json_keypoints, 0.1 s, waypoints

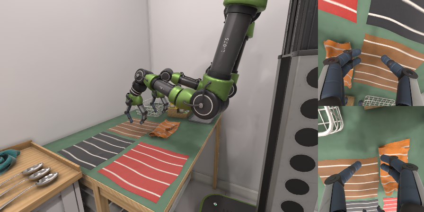R 527 -123 861, -5 0 -100, -100 4 5, 44, tips 0 -31 145, 12 30 146, -12 29 146. L 552 101 863, -3 0 -100, 99 13 -3, 46, tips 0 32 145, 12 -31 146, -12 -31 146. Base. Camera 98 707 1127, 45 -86 -25, -89 -45 -4
{"right": {"points": [533.3, -123.3, 981.3, 559.1, -124.3, 859.8, 495.4, -122.0, 863.0], "thumb": [0.0, -31.3, 145.4], "index": [11.5, 29.6, 146.2], "middle": [-11.5, 29.5, 146.2]}, "left": {"points": [556.4, 101.1, 982.8, 585.0, 105.4, 861.7, 519.5, 96.6, 864.0], "thumb": [0.0, 32.3, 145.4], "index": [11.5, -31.0, 146.2], "middle": [-11.5, -30.9, 146.4]}, "base": [0.0, 0.0, 0.000]}

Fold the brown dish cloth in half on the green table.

{"right": {"points": [597.7, -99.3, 956.3, 625.0, -100.1, 834.6, 557.0, -98.5, 838.4], "thumb": [0.0, -33.5, 145.4], "index": [11.5, 32.2, 146.1], "middle": [-11.5, 31.8, 146.2]}, "left": {"points": [616.1, 105.6, 957.0, 647.1, 107.5, 836.2, 579.4, 103.9, 837.8], "thumb": [0.0, 33.1, 145.4], "index": [11.5, -31.9, 146.2], "middle": [-11.5, -30.9, 146.3]}, "base": [0.1, -0.1, 0.000]}
